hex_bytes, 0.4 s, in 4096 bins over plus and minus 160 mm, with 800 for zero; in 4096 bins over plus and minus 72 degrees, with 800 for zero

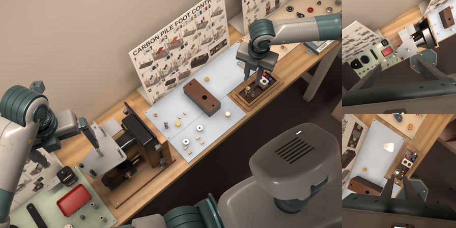R 198 1155 694, 0 100 0, 88 0 -47, 30. L -338 860 321, 0 100 0, 94 0 33, 128. Base. Camera 1260, -8 90 44, 100 9 0

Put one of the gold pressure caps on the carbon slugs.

4E45538008038016ECC3B8037FB803800800800000800800800
